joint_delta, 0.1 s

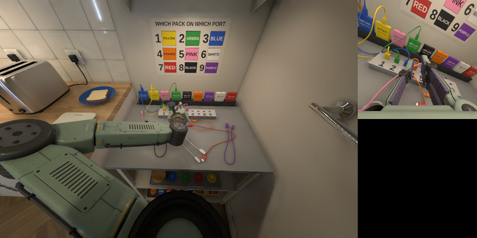R joints -71 107 102 144 -9 -66 49, 747 5 115, 96 -2 -28, 10 -91 40, 18. Torso joints 596. Base. Head 1 45. Camera 238 1 529, 71 1 -70, 1 -100 0

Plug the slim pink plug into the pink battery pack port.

R413495391487296582437500 B500500500 E499500
